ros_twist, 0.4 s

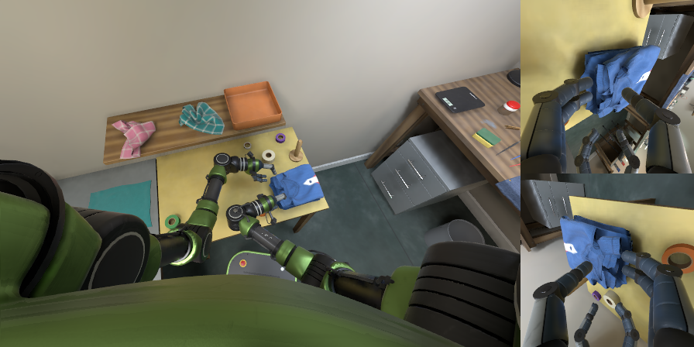R 396 -35 116, 44 -49 -76, -40 64 -65, 42, tips 0 -30 146, 12 29 147, -12 29 147. L 521 23 116, 9 -65 -76, 24 -72 65, 41, tips 0 30 146, 12 -29 147, -12 -29 147. Base. Camera 96 9 956, 45 6 -89, 13 -99 0

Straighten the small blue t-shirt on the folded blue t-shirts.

right_twist: {linear: {x: 0.000, y: -0.017, z: -0.002}, angular: {x: 0.04, y: 0.03, z: 0.09}}
right_gripper: {position: 0.042}
right_thumb: {thumb_x: 0.000, thumb_y: 0.000, thumb_z: 0.000}
right_index: {index_x: 0.000, index_y: 0.000, index_z: 0.000}
right_middle: {middle_x: 0.000, middle_y: 0.000, middle_z: 0.000}
left_twist: {linear: {x: 0.011, y: -0.019, z: 0.000}, angular: {x: 0.13, y: -0.04, z: -0.11}}
left_gripper: {position: 0.041}
left_thumb: {thumb_x: 0.000, thumb_y: 0.000, thumb_z: 0.000}
left_index: {index_x: 0.000, index_y: 0.000, index_z: 0.000}
left_middle: {middle_x: 0.000, middle_y: 0.000, middle_z: 0.000}
cmd_vel: {linear: {x: 0.000, y: 0.000}, angular: {z: 0.000}}
